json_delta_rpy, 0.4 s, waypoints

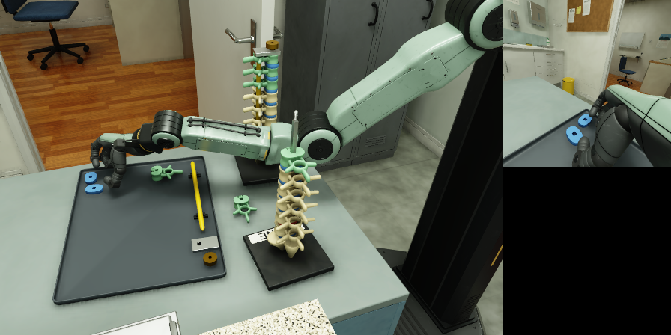R 867 -287 40, 52 3 -85, 34 -93 17, 29, tips 22 23 128, 22 90 130, 8 52 89, -14 49 80. Base. Camera 766 610 686, -26 -75 -60, -95 32 0

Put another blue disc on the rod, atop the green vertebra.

{"arm": {"position": {"x": 22.5, "y": -13.7, "z": -10.4}, "thumb": {"thumb_x": -0.1, "thumb_y": -0.2, "thumb_z": 0.0}, "middle": {"middle_x": 0.0, "middle_y": 0.0, "middle_z": 0.1}, "ring": {"ring_x": 0.0, "ring_y": 0.0, "ring_z": 0.1}}}
